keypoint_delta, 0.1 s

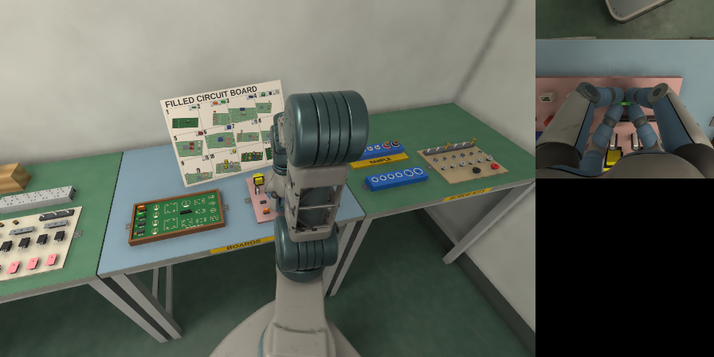R 43 640 511, 0 100 0, -86 0 51, 12, tips 0 -15 158, 14 0 158, 0 16 158, -16 0 158. Base. Head -37 45. Camera 1436, 0 71 70, 100 0 0

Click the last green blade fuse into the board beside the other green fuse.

R500500500490500506510500494t500519488i472500480m500471481r529500481 B500500500 E501500
